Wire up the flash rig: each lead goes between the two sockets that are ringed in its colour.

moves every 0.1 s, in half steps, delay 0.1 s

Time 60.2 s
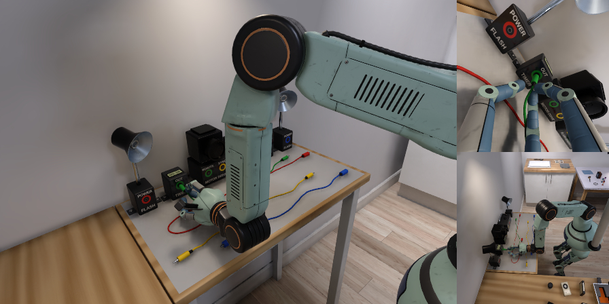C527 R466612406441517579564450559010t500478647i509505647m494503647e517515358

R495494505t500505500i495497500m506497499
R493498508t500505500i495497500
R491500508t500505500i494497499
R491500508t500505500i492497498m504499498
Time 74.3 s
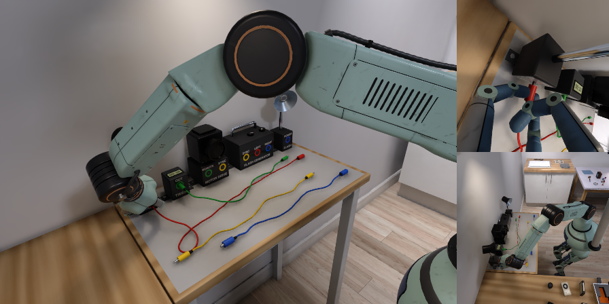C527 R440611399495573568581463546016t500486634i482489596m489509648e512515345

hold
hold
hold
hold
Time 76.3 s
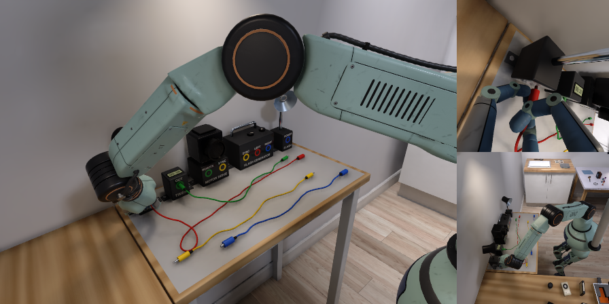C527 R440612399495573568581463546013t500488637i482489596m491496647e512515345

R519526473507504505500t500497503
R514530479507504505500m505496497
R508518490i500501499m505495497
Rm506493497
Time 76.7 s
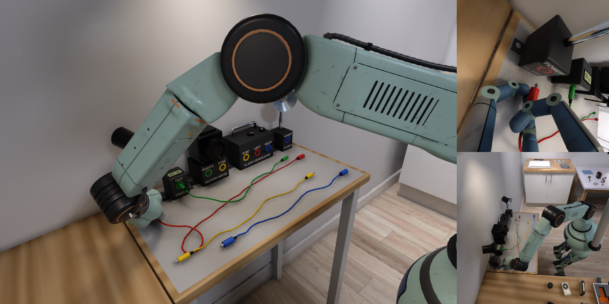C527 R443617394495570572583463542015t500485640i482489595m492494646e511515342

Ri499501499m506492497
Rm507492496
Rt500501500m507492495
Ri500500501
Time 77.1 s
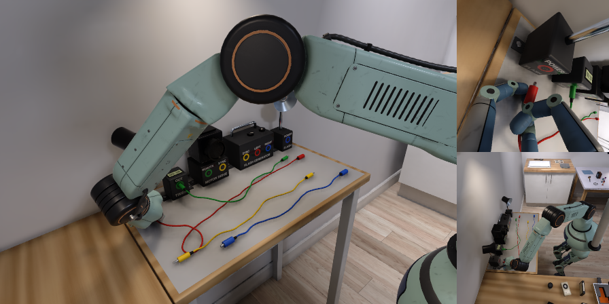C527 R443617394495570572583463542017t500482641i482490594m492491647e511515342

R502502498i501499501
R505510493502502502500
R506514489505502503500
R502510491
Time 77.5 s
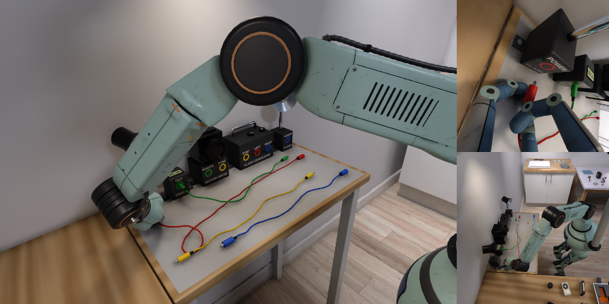C527 R444618393495568573584463540018t500482642i482489595m493490647e511516341

Rm506494495
hold
hold
Rm497515501
hold
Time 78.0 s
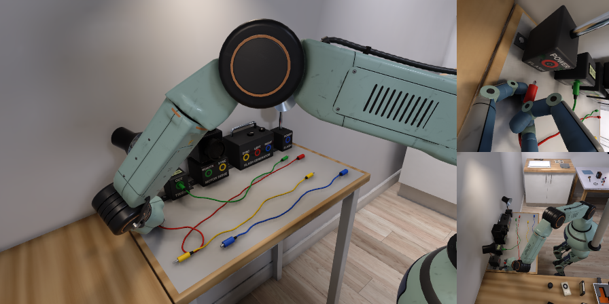C527 R444618393495568573584464540017t500482641i482489595m493491647e511516341

Rm496514501
Rm493508500
Rm491506499
Rm491505499
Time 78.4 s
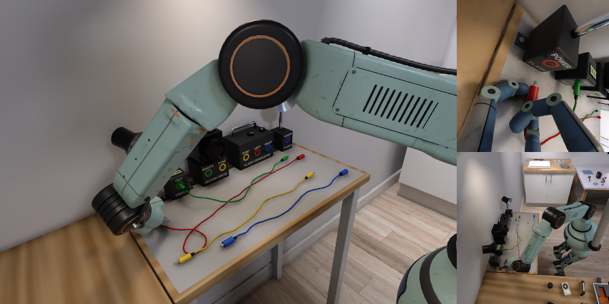C527 R444619393495568573584463540017t500484641i482489595m489507647e511517341

Rm491505500
Rm494503500
Rm496502500
Rm495502500
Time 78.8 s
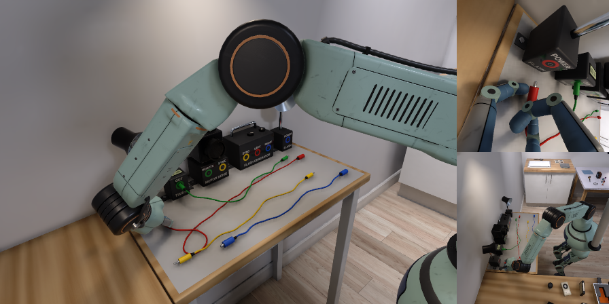C527 R444619393495568573584463540023t500484641i482489595m481512646e511516341

Rm494503501
Rm493503501
Rm493502502
Rm493500503
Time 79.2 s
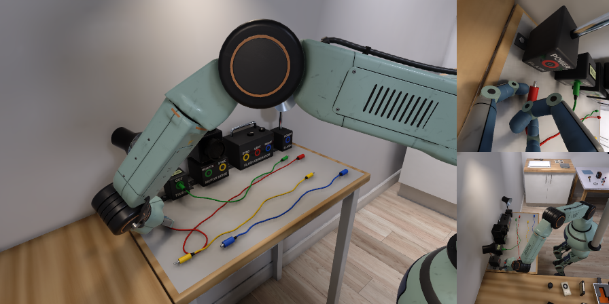C527 R444618393495568573584463540025t500484641i482489595m478514646e511516341

Rm494499503
Rm495497503
Rm495496503
Rm495496502
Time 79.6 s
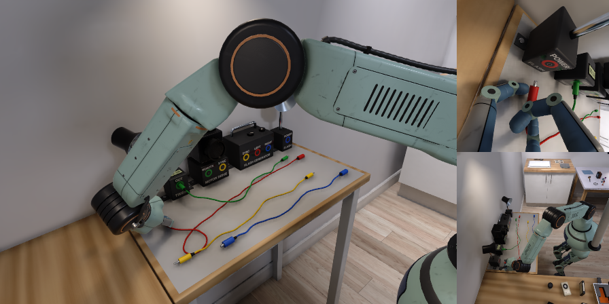C527 R444618392495568573584463540025t500484641i482489595m478513647e511516341

Rm495495501
Rm495495499
Rm495496498
Rm495496497
